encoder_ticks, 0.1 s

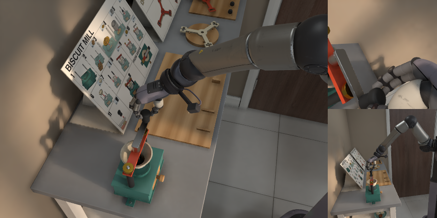R joints 139 11 -53 106 -71 34 72, 441 -495 207, 13 -8 -99, 88 -45 15, 18, tips 7 22 103, 18 52 105, 3 54 105, -9 36 47. Torso joints 847. Base. Camera 668 -31 893, -32 -52 -79, -85 53 -1
3630,2170,1450,3257,1245,2434,2867,18,7,22,103,18,52,105,3,54,105,-9,36,47,847,0,0,2048

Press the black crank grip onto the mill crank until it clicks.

3618,2179,1455,3250,1251,2431,2864,2,16,56,88,17,35,98,4,37,97,-9,36,47,847,0,0,2048
